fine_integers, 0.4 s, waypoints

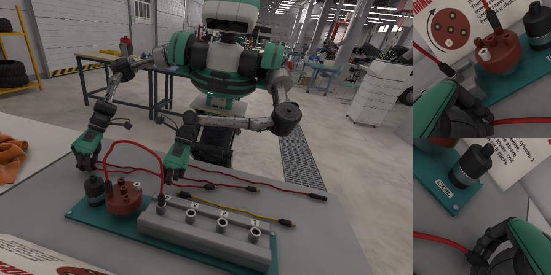R 527 -352 30, 2 -18 -98, 99 12 0, 13, tips 15 33 124, 24 61 125, 5 61 125, -10 43 56, -22 42 51. L 508 -46 54, 1 -9 -100, -100 -7 0, 0, tips 17 -37 126, 25 -52 126, 6 -48 125, -10 -43 56, -22 -42 51. Base. Camera 988 176 523, -86 -19 -48, -28 95 11
52673,-35167,2960,19870,22471,-1874,1270,1538,3337,12420,2387,6104,12514,538,6110,12458,-1043,4278,5596,-2187,4180,5077,50752,-4574,5393,22555,-20934,1114,0,1671,-3749,12568,2533,-5228,12634,602,-4816,12462,-1006,-4312,5597,-2202,-4201,5099,0,0,0

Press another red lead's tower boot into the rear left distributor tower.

53131,-36504,2955,19876,22454,-1854,0,1937,6437,10970,2087,4504,11864,538,4610,11708,-1013,4246,5600,-2117,4098,5158,50967,-6282,4654,23744,-19665,1192,0,2189,-8702,9565,1584,-2686,11340,417,-2978,11145,-1065,-4251,5569,-2139,-4116,5154,9,13,2
